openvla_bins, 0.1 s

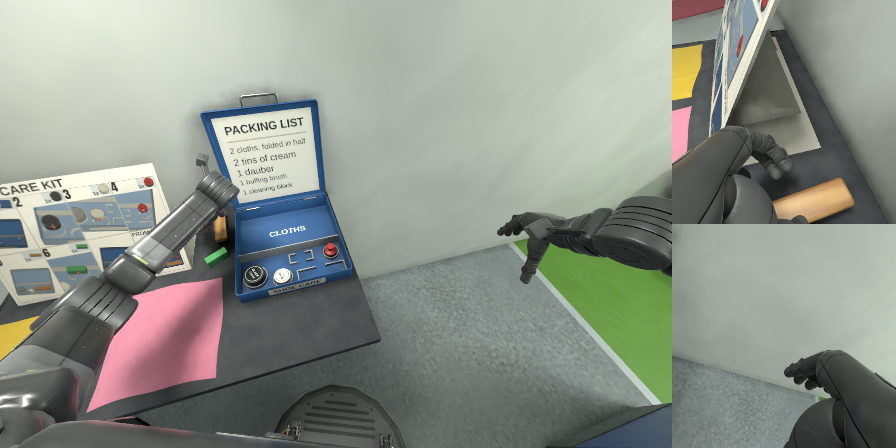R 376 61 529, 0 66 75, 9 -75 66, 96, tips 15 -12 123, 21 106 124, 4 106 125, -13 107 122, -28 104 102. L -374 -16 753, -3 17 99, 92 -37 9, 45, tips 15 -17 124, 24 -77 126, 7 -77 125, -10 -41 66, -21 -39 60. Base. Head 5 48. Camera 632, 0 -66 -75

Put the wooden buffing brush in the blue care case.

128 128 128 128 128 128 255 128 128 128 128 128 128 128 128 128 128 128 128 128 128 128 128 129 136 128 128 128 121 128 128 128 128 128 128 128 128 128 128 128 128 128 128 128 128 128 128 128 128
